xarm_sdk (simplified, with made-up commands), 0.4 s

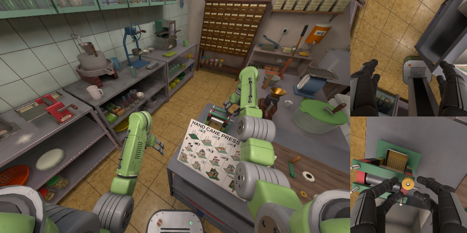R 662 -360 174, 0 0 -100, -22 -98 0, 38, tips 18 -29 146, 18 25 146, -18 19 146, -18 -20 146. L 434 148 88, 0 0 -100, 0 -100 0, 126, tips 18 74 147, 18 -74 147, -18 -74 147, -18 74 147. Base. Camera 114 0 704, 69 1 -72, 1 -100 0
right.set_servo_cartesian([661.5, -360.4, 173.9, -179.9, 0.0, -12.8])
right.set_gripper_position(256)
right.move_thumb(18.2, -28.8, 145.9)
right.move_index(18.4, 25.2, 146.2)
right.move_middle(-18.4, 18.6, 146.1)
right.move_ring(-18.4, -19.8, 146.3)
left.set_servo_cartesian([434.4, 148.2, 88.1, -180.0, 0.1, 0.0])
left.set_gripper_position(850)
left.move_thumb(18.4, 74.0, 146.6)
left.move_index(18.4, -74.1, 146.5)
left.move_middle(-18.4, -74.1, 146.5)
left.move_ring(-18.4, 74.1, 146.5)
base.move(0.0, 0.0, 0.0)

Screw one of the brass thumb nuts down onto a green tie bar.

right.set_servo_cartesian([672.2, -362.0, 175.2, -179.9, -0.2, 38.2])
right.set_gripper_position(237)
right.move_thumb(18.2, -25.5, 146.4)
right.move_index(18.4, 25.2, 147.0)
right.move_middle(-18.4, 25.1, 146.5)
right.move_ring(-18.4, -24.5, 146.4)
left.set_servo_cartesian([434.6, 148.3, 88.1, -180.0, 0.1, 0.0])
base.move(0.0, -0.1, 0.0)
